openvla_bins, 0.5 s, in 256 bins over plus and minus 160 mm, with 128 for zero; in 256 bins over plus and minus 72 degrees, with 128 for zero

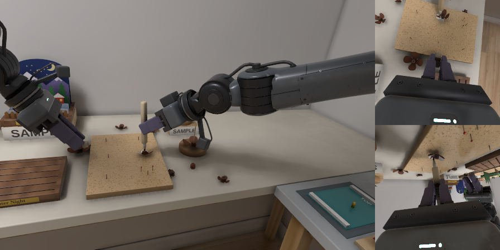R -99 4 603, -78 33 53, -43 33 -84, 15. L -256 36 554, 51 68 53, 32 42 -85, 16. Base. Camera 354, 10 -91 -41

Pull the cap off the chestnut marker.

126 121 130 128 128 128 0 128 128 128 128 128 128 0 128 128 128
